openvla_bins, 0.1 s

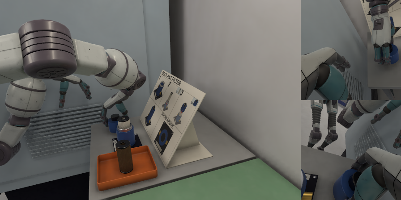R -173 114 944, 8 93 36, -99 2 14, 71, tips 22 11 154, 30 103 155, 6 102 154. L -381 1 957, 7 93 36, -73 30 -62, 119, tips 21 14 152, 30 -130 154, 6 -130 154. Base. Camera 481, -7 -93 -36

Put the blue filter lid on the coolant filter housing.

127 115 123 127 118 124 120 128 128 128 128 128 128 128 128 128 128 128 128 128 128 128 255 128 128 128 128 128 128 128 128 128 128 128 128
